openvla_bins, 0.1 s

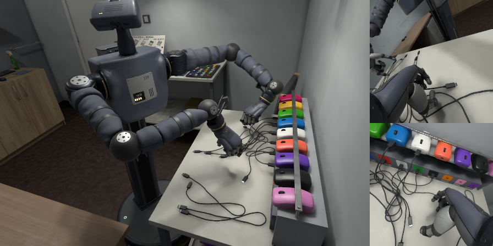R 182 108 924, 2 62 79, 82 44 -37, 50, tips 15 2 124, 15 91 125, 6 43 74, -10 40 66, -21 39 59. L 331 11 1150, 4 85 53, 95 -20 25, 7, tips 17 -31 107, 18 -63 108, 6 -43 74, -10 -40 66, -22 -40 59. Base. Camera 672, -8 -86 -51

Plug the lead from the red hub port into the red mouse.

128 128 128 128 128 128 133 128 128 128 128 128 128 128 128 128 128 128 128 128 128 128 127 132 134 127 131 129 20 128 128 128 128 128 128 128 128 128 128 128 128 128 128 128 128 128 128
